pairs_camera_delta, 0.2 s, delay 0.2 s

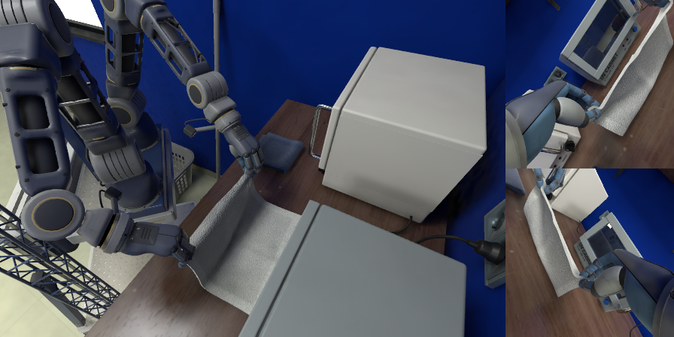R -138 163 500, 27 65 71, 96 -17 -21, 1, tips 11 33 103, 18 44 105, 3 48 104, -10 42 102. L -10 6 636, 20 78 60, -64 -36 68, 0, tips 13 -35 103, 19 -47 105, 4 -48 105, -10 -43 102. Camera 617, -3 -67 -74

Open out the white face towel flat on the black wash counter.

R: position x=-54 y=+27 z=+78 rotation rx=-0.5 ry=-6.2 rz=-3.1 grip=-1 thumb thumb_x=+3 thumb_y=+10 thumb_z=-3 index index_x=-1 index_y=-6 index_z=-2 middle middle_x=+0 middle_y=-3 middle_z=-1 ring ring_x=+0 ring_y=+0 ring_z=+0 | L: position x=-54 y=+26 z=+77 rotation rx=+2.4 ry=+1.9 rz=+5.0 thumb thumb_x=+1 thumb_y=-10 thumb_z=-4 index index_x=-1 index_y=+8 index_z=-3 middle middle_x=+0 middle_y=+2 middle_z=-1 ring ring_x=+0 ring_y=-1 ring_z=+0
